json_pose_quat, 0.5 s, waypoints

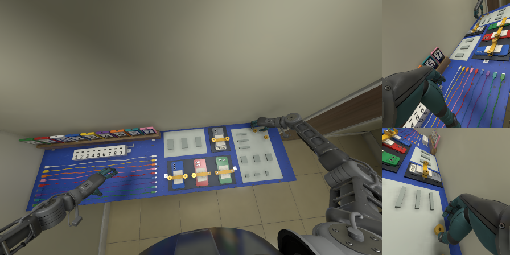R 456 -503 40, 0 1 -100, 58 82 1, 38, tips 15 20 124, 24 73 126, 6 74 125, -10 40 66. L 252 414 156, 0 0 -100, -82 57 0, 96, tips 15 12 123, 21 -106 124, 4 -106 125, -13 -107 122. Base. Head -9 69. Camera 215 -8 863, 36 -5 -93, -15 -99 0
{"right": {"position": [0.456, -0.503, 0.040], "rotation": [0.003, -0.304, -0.953, -0.004], "gripper": 0.038, "thumb": [0.015, 0.020, 0.124], "index": [0.024, 0.073, 0.126], "middle": [0.006, 0.074, 0.125], "ring": [-0.010, 0.040, 0.066]}, "left": {"position": [0.252, 0.414, 0.156], "rotation": [0.002, 0.465, -0.885, 0.000], "gripper": 0.096, "thumb": [0.015, 0.012, 0.123], "index": [0.021, -0.106, 0.124], "middle": [0.004, -0.106, 0.125], "ring": [-0.013, -0.107, 0.122]}, "base": [0.000, 0.000, 0.000], "head": [-0.151, 1.199]}

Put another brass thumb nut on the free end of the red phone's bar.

{"right": {"position": [0.455, -0.503, 0.010], "rotation": [-0.001, -0.296, -0.955, -0.002], "gripper": 0.039, "index": [0.024, 0.073, 0.125]}, "left": {"position": [0.252, 0.414, 0.155]}, "head": [-0.153, 1.199]}
